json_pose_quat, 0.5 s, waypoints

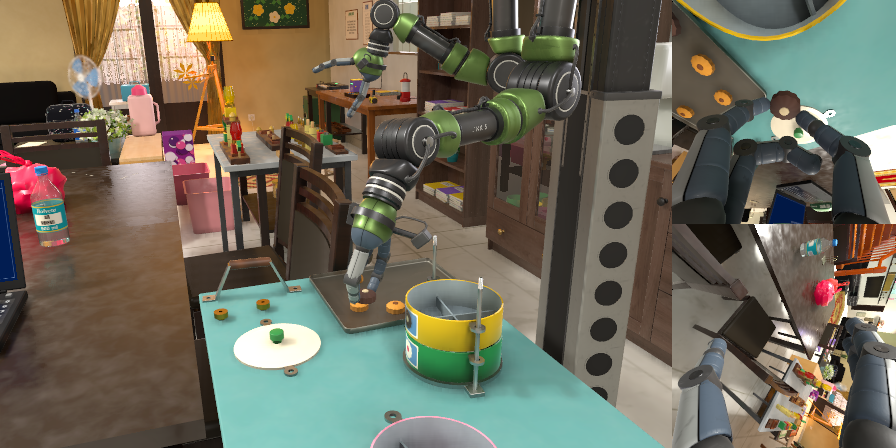R 476 -304 1146, 79 -17 -59, 58 -12 80, 126, tips 0 -75 146, 12 74 147, -12 74 147. L 464 472 914, 18 -17 -97, 46 88 -6, 5, tips 0 22 146, 12 -23 148, -12 22 97. Base. Camera 515 1289 1288, -2 -95 -31, -100 3 -3
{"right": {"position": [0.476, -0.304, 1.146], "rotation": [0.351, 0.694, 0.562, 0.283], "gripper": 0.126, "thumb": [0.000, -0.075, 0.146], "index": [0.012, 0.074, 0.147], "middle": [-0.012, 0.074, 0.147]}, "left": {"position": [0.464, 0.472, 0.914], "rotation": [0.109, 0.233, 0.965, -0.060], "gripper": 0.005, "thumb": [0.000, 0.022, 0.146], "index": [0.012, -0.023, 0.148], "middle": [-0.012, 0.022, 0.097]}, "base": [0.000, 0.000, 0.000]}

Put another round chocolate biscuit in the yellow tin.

{"right": {"position": [0.475, -0.305, 1.146], "rotation": [0.351, 0.694, 0.561, 0.283]}, "left": {"position": [0.371, 0.488, 0.942], "rotation": [0.109, 0.216, 0.969, -0.056], "gripper": 0.000, "thumb": [0.000, 0.019, 0.145], "index": [0.012, -0.019, 0.148], "middle": [-0.012, 0.021, 0.098]}}
